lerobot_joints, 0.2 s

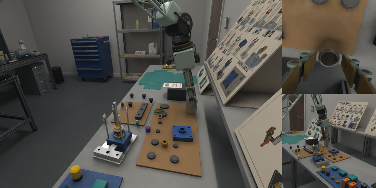R joints -21 54 73 -13 43 50, 1002 311 892, 22 -8 -97, 35 94 0, 66. Torso joints 99. Camera 707 -368 1248, 6 91 -42, 99 -9 -5
{"j1.pos": -20.7, "j2.pos": 54.5, "j3.pos": 72.5, "j4.pos": -13.1, "j5.pos": 43.2, "j6.pos": 49.7, "grip.pos": 37, "t1.pos": 98.6}

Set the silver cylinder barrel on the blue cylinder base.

{"j1.pos": -20.7, "j2.pos": 54.5, "j3.pos": 72.5, "j4.pos": -13.1, "j5.pos": 43.2, "j6.pos": 49.7, "grip.pos": 23, "t1.pos": 98.6}
